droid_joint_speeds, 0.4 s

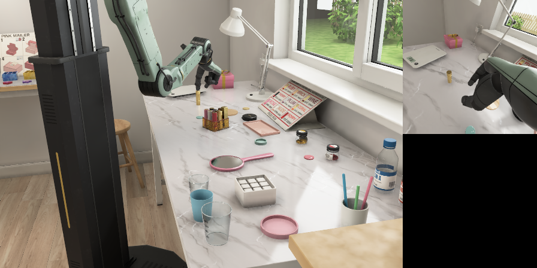R joints -86 18 92 9 -67 25, 48 646 128, -39 14 -91, 35 94 -1, 20, tips 19 29 148, 20 84 150, 8 53 89, -14 49 80. Torso joints 675. Base. Camera 793 -1015 553, -39 85 -34, 91 41 -3

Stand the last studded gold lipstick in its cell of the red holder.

[-0.31, 0.33, -0.56, -0.66, 0.20, 0.80, 0.82, 0.000, 0.000, 0.000, 0.000, 0.000, 0.000, 0.000, 0.000, 0.000, 0.000, 0.000, 0.000, 0.000, 0.000, 0.000, 0.000]
